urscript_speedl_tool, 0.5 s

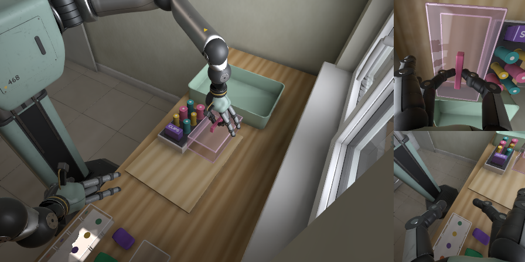R -303 670 359, -2 63 78, 100 -1 3, 52, tips 0 -35 145, 23 103 129, 0 34 146, -23 101 131. L 107 745 671, 6 100 -4, -83 7 55, 7, tips 0 12 144, 23 -86 141, 0 -13 145, -23 -84 142. Base. Camera 923, 3 77 64, 100 -4 0

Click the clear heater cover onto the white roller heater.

speedl(in_tool([0.000, 0.000, 0.000, 0.00, 0.00, 0.00]), a=5) # right
rq_move(147) # right
set_thumb([0.000, 0.000, 0.000]) # right
set_index([0.000, 0.000, 0.000]) # right
set_middle([0.000, 0.000, 0.000]) # right
set_ring([0.000, 0.000, 0.000]) # right
speedl(in_tool([0.000, 0.126, -0.138, 0.00, 0.00, 0.00]), a=5) # left
rq_move(255) # left
set_thumb([0.000, 0.000, 0.000]) # left
set_index([0.000, 0.011, 0.005]) # left
set_middle([0.000, 0.000, -0.002]) # left
set_ring([0.000, 0.005, 0.002]) # left
set_base([0.000, 0.000, 0.000])
